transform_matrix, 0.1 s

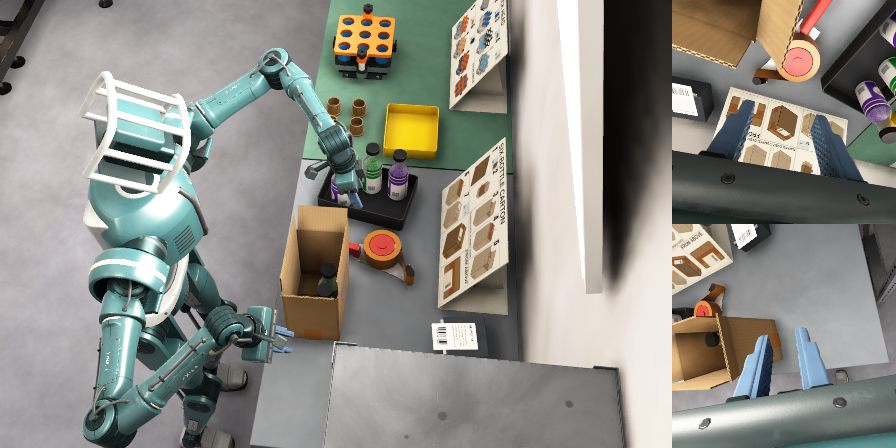R 409 -295 1222, 48 30 -82, 0 -94 -35, 24. L 520 159 1179, 27 2 -96, -8 100 0, 56. Base. Camera 631 -1033 2703, -8 58 -81, 99 11 -2
right matrix: 0.876 -0.004 0.482 0.409 -0.170 -0.938 0.301 -0.295 0.452 -0.346 -0.823 1.222; gripper: 0.024
left matrix: -0.959 -0.082 0.272 0.520 -0.079 0.997 0.020 0.159 -0.273 -0.002 -0.962 1.179; gripper: 0.056
base: 0.000 0.000 0.000

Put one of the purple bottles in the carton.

right matrix: 0.876 -0.004 0.482 0.409 -0.170 -0.939 0.301 -0.295 0.452 -0.345 -0.823 1.222
left matrix: -0.955 -0.124 0.269 0.540 -0.119 0.992 0.036 0.208 -0.272 0.003 -0.962 1.174
